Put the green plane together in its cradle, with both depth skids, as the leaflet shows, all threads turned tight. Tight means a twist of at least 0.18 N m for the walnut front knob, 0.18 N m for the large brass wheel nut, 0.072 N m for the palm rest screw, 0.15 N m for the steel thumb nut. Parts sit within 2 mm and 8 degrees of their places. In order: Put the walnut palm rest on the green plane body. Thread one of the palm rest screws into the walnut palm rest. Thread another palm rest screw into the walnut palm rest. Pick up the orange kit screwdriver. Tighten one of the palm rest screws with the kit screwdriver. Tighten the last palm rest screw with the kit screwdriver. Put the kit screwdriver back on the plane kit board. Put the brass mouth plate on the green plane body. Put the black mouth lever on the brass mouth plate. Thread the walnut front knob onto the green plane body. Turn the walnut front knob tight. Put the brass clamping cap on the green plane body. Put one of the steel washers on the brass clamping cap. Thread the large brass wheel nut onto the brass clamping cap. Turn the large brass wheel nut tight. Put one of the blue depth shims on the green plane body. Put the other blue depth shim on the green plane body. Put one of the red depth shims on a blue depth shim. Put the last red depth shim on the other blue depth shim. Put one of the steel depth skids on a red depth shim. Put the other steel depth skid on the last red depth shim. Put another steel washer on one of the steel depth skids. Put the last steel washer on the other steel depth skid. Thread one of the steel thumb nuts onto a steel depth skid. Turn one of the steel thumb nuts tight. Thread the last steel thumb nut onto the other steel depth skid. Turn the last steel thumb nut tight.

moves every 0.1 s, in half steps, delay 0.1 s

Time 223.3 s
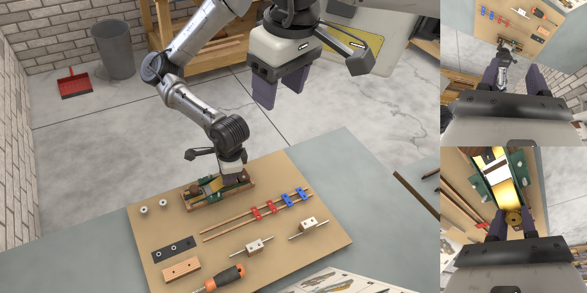C549 R508680380500600501511499599030e462640447 L525576347500600500421500439052e602531321

R500504500500572500500
R500502500500528500500
hold
hold
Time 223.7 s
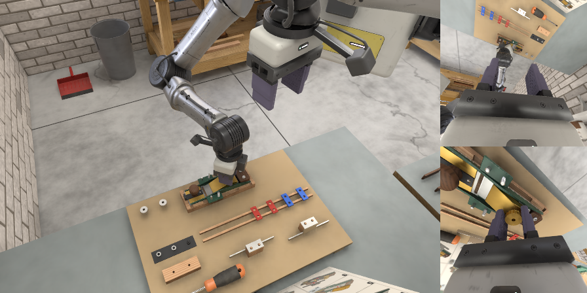C549 R508680380500600500533499594028e465643448 L525576347500600500421500439052e602531321

hold
R500502500500500500510
R500502500500500500507
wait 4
R500492500
